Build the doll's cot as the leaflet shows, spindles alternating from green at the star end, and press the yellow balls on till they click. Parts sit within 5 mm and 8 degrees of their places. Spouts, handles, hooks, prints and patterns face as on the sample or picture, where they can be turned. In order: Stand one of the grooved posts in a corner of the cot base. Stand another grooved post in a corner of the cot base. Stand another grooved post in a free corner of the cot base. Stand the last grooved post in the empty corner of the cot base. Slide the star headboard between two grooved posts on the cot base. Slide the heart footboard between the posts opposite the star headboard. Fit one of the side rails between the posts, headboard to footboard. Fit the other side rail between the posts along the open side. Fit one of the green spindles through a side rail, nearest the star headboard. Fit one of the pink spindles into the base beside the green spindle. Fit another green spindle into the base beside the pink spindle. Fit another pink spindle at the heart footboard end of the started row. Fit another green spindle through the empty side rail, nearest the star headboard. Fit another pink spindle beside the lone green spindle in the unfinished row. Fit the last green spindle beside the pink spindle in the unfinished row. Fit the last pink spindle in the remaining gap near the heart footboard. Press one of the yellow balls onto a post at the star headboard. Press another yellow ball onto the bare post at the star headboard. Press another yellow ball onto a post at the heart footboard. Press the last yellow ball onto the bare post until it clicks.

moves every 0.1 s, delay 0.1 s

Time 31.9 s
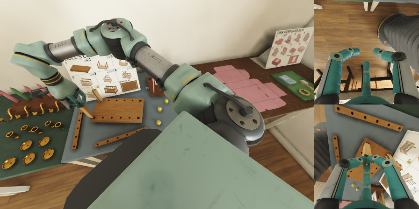C554 R404606328501600500503500600001t500492645i507504645m492505645e473538341 L379571223500600500570500571038t500527647i523486647m477487647e379535157 E454554

R502503500
R502505500
R502506500
R502505500
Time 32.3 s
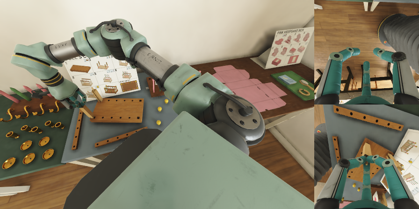C554 R404607328501600500505500600001t500492645i507504645m492505645e473538341 L379571223500600500570500571038t500527647i523486647m477487647e379535157 E454554

R502505500
R502505500
R502507499
R502509500
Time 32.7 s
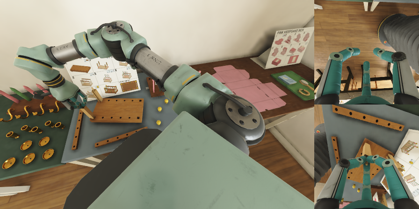C554 R404608328500600500505500600001t500492645i507504645m492505645e473539341 L379571223500600500570500571038t500527647i523486647m477487647e379535157 E454554

R502512500
R502514500i476488482m524486481
R502514500
R501499501500500500500t500519488i475486480
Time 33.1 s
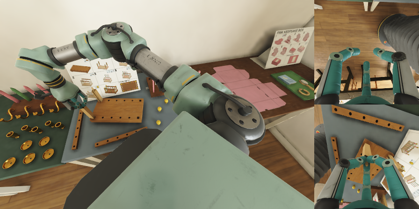C554 R403609329500600500505500600001t500492645i507504645m491505645e472540341 L379571223500600500570500571038t500527647i523486647m477487647e379535157 E454554

R502499500m525485481
hold
hold
hold
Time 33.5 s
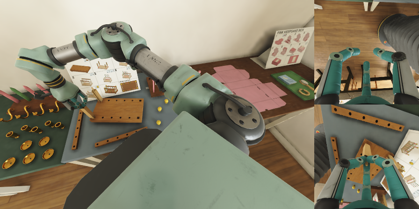C554 R404609328500600500505500600001t500492645i507504645m491505645e473540341 L379571223500600500570500571038t500527647i523486647m477487647e379535157 E454554

R503497499500500500500
hold
R502499500
R502502499
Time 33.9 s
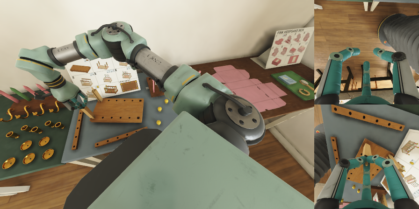C554 R404609328500600500505500600001t500492645i507503645m491505645e473540341 L379571223500600500570500571038t500527647i523486647m477487647e379535157 E454554

R502505500
R502506500
R502507500
R502509500
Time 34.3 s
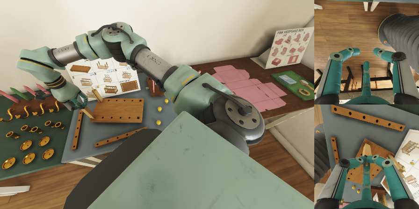C554 R404610328500600500505500600001t500492645i507503645m491505645e473540341 L379571223500600500570500571038t500527647i523486647m477487647e379535157 E454554

R502510500500500499500
R502511500
R502511500
R502512500
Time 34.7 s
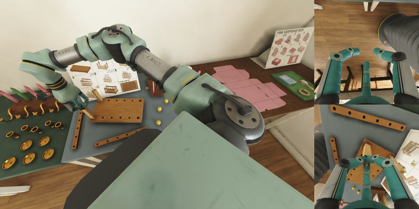C554 R404612328501600500505500600001t500492645i507503645m491505645e472541341 L379571223500600500570500571038t500527647i523486647m477487647e379535157 E454554

R502512500
R503512500
R503511501
R503514500
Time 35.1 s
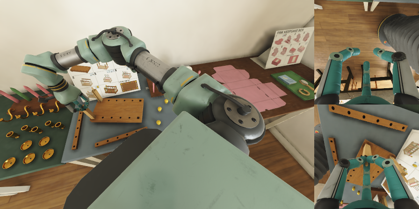C554 R404614328500600500505500600001t500492645i507503645m491505645e472543341 L379571223500600500570500571038t500527647i523486647m477487647e379535157 E454554

R502516500
R502518500
R500500501500500500500
R501500500
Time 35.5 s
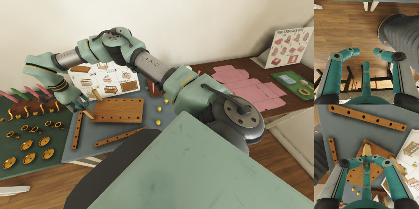C554 R403614329500600501506499600001t500493644i507503644m491505644e471543341 L379571223500600500570500571038t500527647i523486647m477487647e378535158 E454554

R501500500
Rt500517489i475495483
Ri475494482m521482481
Rm521482482
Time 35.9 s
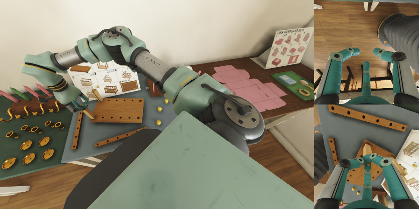C554 R404614328501600500506500600000t500494644i508496643m495507644e472542341 L379571223500600500570500571038t500527647i523486647m477487647e379535157 E454554

Rm520485483
Rt500515490i475492483m518489486
Rt500515491i476493484m517489487
Rt500515491m516489487
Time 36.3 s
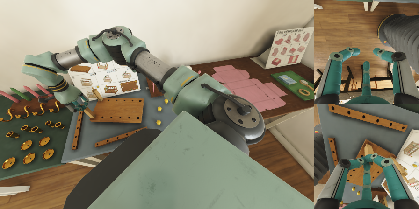C554 R404614328500600501506499600000t500494644i509498644m497503642e472543341 L379571223500600500570500571038t500527647i523486647m477487647e379535157 E454554

R503500500t500515491i477493485
R505500500500500499500t500496502i499506502m495501503
R507500501t500499500i497502500m498499501
R506500501t500496501i501504501m495501502
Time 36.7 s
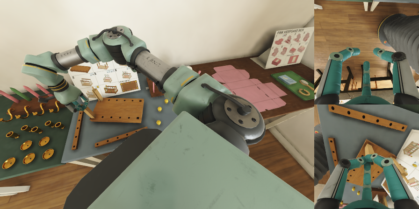C554 R404614328500600501506499600000t500493645i509499644m497504643e473542341 L379571223500600500570500571038t500527647i523486647m477487647e379535157 E454554

Rt500492501i505507502m492503502
Rt500489501i508509502m490505502
Ri508509502m490505502
Ri508510503
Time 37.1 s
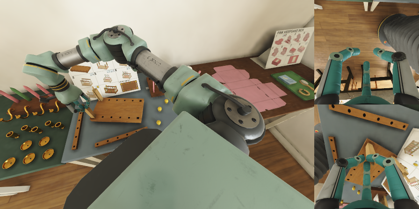C554 R405614328501600500505499600010t500485646i511502644m490506645e473542342 L379571223500600500570500571038t500527647i523486647m477487647e379535157 E454554

Rt500500501i506509503m497501500
Ri505509503
R502498501t500501500i505508503m501500500
R502490501i505508503
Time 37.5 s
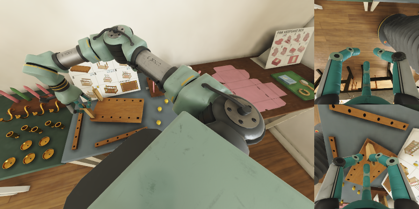C554 R405614328501600500505499600020t500481647i515507645m483509646e473542342 L379571223500600500570500571038t500527647i523486647m477487647e379535157 E454554

R503481502i505507503
R507475505500502500500i501502501
R513476511500504500500i498497499
R525481523500513500500i497495499
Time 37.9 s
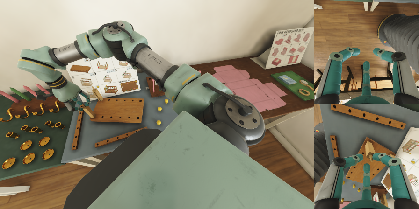C554 R406609329501600501506499600025t500482646i520515648m484510647e474539342 L379571223500600500570500571038t500527647i523486647m477487647e379535157 E454554

R535488534500521500500i497496499
R542493542500528501500
R545496544500531500500
R546497544500533500500
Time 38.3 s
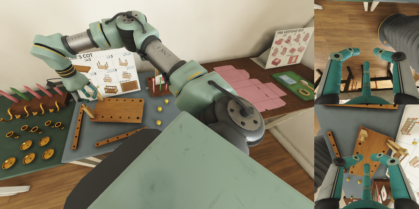C554 R416604339501600501528499596021t500482646i517510647m484510647e485535350 L379571223500600500570500571038t500527647i523486647m477487647e379535157 E454554

R546498544500533500500
R546498544500533500500
R546498545500533500500
R546499545500534500500
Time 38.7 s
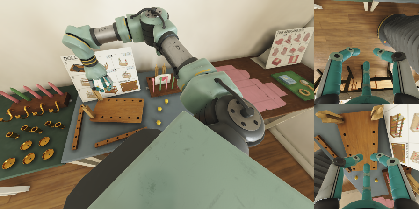C554 R432603355500600500564500577021t500482646i516510647m484510647e502535359 L379571223500600500570500571038t500527647i523486647m477487647e379535156 E454554

R546499545500533500500
R545499545500533500500
R545499545500533500500
R545499544500533500500
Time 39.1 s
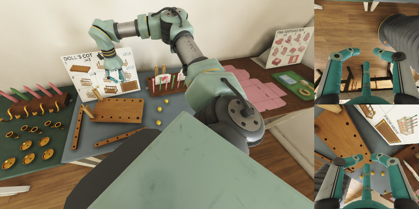C554 R448603371500600500590500544021t500482646i516510647m484510647e518537364 L379571223500600500570500571038t500527647i523486647m477487647e379535156 E454554

R546499544500533499500
R546498544500533499500
R546499544501533500500
R545499544501533500500
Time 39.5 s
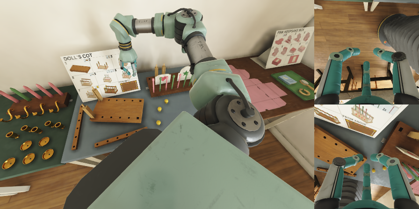C554 R464603388500600499600500504021t500482646i516510647m484510647e531538365 L379571223500600500570500571038t500527647i523486647m477487647e379535156 E454554

R545499545501533500500
R545500545500533499500
R545500544500533500500
R544502542501532500500
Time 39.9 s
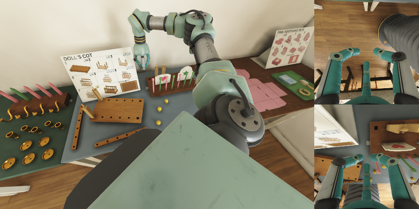C554 R480603404500600499593500463021t500482646i516510647m484510647e540540365 L379571223500600500570500571038t500527647i523486647m477487647e379535156 E454554

R542502540501530500500
R535504533501522499500
R526505525500514499500
R516508515
